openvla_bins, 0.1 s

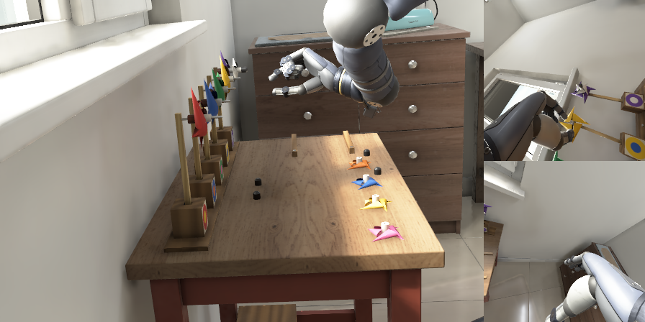R 374 -518 1525, 8 95 29, -76 -13 64, 96, tips 15 -12 123, 21 106 124, 4 106 125, -13 107 122, -28 104 102. L 74 -164 1264, -93 31 18, 19 85 -50, 11, tips 15 -28 125, 15 -65 125, 6 -44 74, -10 -40 66, -22 -39 59. Base. Camera 393, -8 -95 -29

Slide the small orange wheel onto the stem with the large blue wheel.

128 128 128 128 128 128 255 128 128 128 128 128 128 128 128 128 128 128 128 128 128 128 137 132 127 129 129 115 30 128 128 128 128 128 128 128 128 128 128 128 128 128 128 128 128 128 128
